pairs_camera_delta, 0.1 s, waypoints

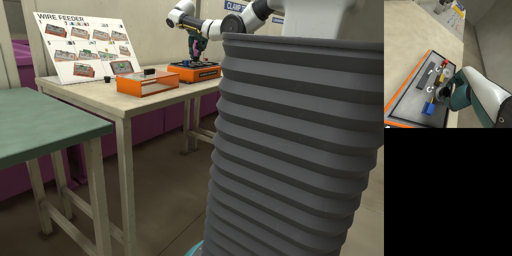R 18 -358 1176, -6 92 38, 69 -24 69, 15, tips 16 26 124, 15 67 125, 7 45 63, -10 42 56, -22 42 51. Base. Camera 1089, 6 -92 -38

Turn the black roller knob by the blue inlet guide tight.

position x=+0 y=+1 z=+0 rotation rx=+0.6 ry=-8.9 rz=-3.7 grip=+3 thumb thumb_x=+0 thumb_y=-3 thumb_z=+0 index index_x=+0 index_y=+3 index_z=+0 middle middle_x=+0 middle_y=+0 middle_z=+0 ring ring_x=+0 ring_y=+0 ring_z=+0 little little_x=+0 little_y=+0 little_z=+0 | base forward=+0 left=-1 turn_left=+0.0
